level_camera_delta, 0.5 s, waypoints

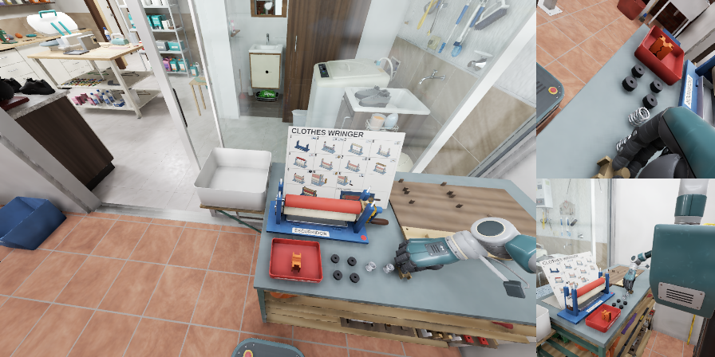R 422 601 196, 0 100 1, -100 0 7, 4, tips 15 39 124, 21 57 125, 3 58 126, -13 52 122, -28 54 109. Base. Camera 636, 0 72 69, 100 0 0

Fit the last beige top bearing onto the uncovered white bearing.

R492425504500500500496t501512496i500493498m501494497r500500500l500500500 B500500500
